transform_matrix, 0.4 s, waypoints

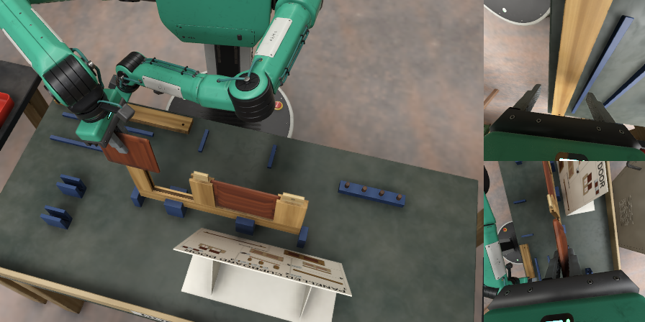R 639 -122 380, 4 25 -97, 99 -16 0, 15. L 318 -285 58, -7 -42 -91, 99 -16 0, 92. Base. Camera 1111 188 1244, -47 -6 -88, -11 99 -1
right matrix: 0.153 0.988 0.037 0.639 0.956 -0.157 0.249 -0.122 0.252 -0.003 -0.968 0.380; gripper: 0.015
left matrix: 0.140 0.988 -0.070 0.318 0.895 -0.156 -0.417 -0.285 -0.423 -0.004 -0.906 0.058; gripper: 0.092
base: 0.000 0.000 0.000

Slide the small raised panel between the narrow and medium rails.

right matrix: 0.152 0.988 0.037 0.623 0.955 -0.156 0.252 -0.053 0.254 -0.003 -0.967 0.379; gripper: 0.000
